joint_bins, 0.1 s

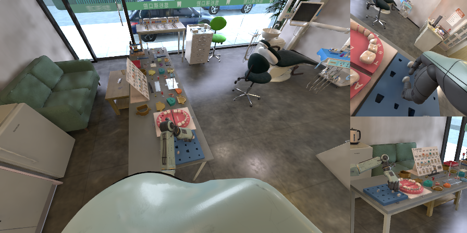R joints 32 7 101 -37 -100 73, 408 -346 18, 0 0 -100, -41 -91 0, 13, tips 22 33 129, 23 79 131, 8 53 89, -13 48 80. Torso joints 739. Base. Head -35 52. Camera 92 -43 835, 51 -35 -78, -57 -82 0

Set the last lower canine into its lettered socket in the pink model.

128 127 126 128 130 130 30 128 128 128 128 128 128 128 128 128 128 128 128 128 128 128 128 128 128
